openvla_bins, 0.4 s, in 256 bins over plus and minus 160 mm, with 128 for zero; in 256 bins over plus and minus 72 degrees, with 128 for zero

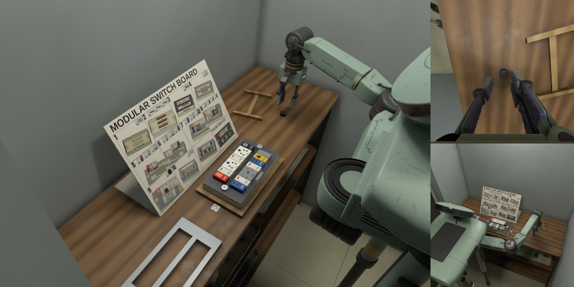R 273 -162 1188, -1 72 69, -82 -41 41, 35. Base. Camera 1566, 1 -73 -69

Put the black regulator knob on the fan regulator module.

127 151 152 128 128 128 74 128 128 128
